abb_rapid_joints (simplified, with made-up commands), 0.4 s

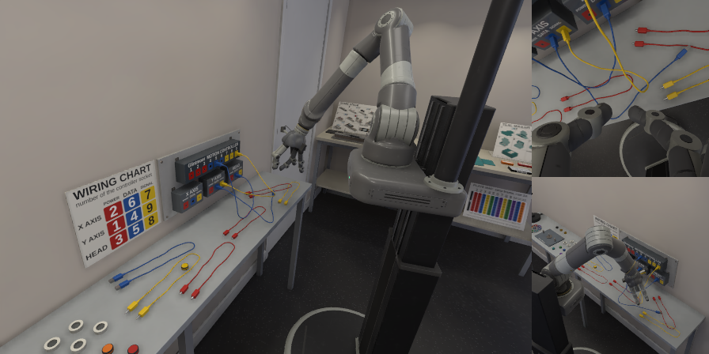R joints 92 40 50 133 134 -11 -53, 439 -258 1054, 42 7 -90, -57 -76 -32, 20, tips 0 -23 176, 30 123 158, 0 20 178, -30 123 159. Torso joints 950. Base. Camera 250 907 1523, 19 -89 -41, -97 -23 6
MoveAbsJ [91.9,39.6,49.9,133.0,133.7,-10.7,-52.6], v10, fine, tool0;
g_MoveTo 20.0;
Set_thumb [0.0,-22.9,175.9];
Set_index [30.3,123.2,158.4];
Set_middle [0.0,20.4,178.1];
Set_ring [-30.3,122.7,158.9];
Set_torso [950.0];
Set_base [0.0,0.0,0.0];

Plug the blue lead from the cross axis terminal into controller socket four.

MoveAbsJ [87.9,44.4,48.2,118.9,146.1,-32.9,-33.7], v200, fine, tool0;
Set_thumb [0.0,-23.0,175.9];
Set_index [30.3,124.9,156.8];
Set_ring [-30.3,125.3,156.4];
Set_base [0.1,0.0,0.0];
